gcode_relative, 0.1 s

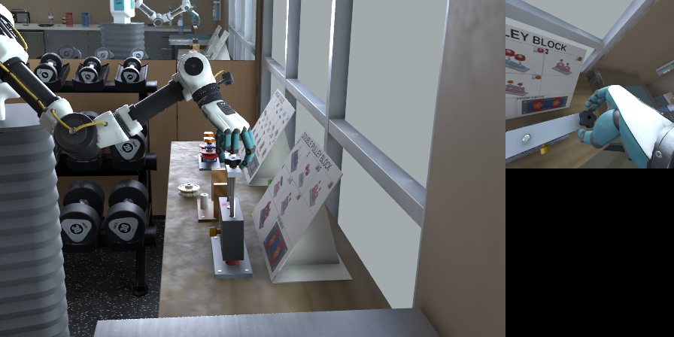R 510 -541 273, 0 0 -100, 53 -85 0, 46, tips 15 16 124, 24 78 125, 7 78 125, -10 40 66, -22 40 59. Base. Camera 60 -1771 661, 36 88 -30, 93 -37 2

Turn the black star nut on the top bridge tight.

G91 G1 X0.2 Y0.3 Z0.5 A0.1 B0.1 C11.4 S46.1
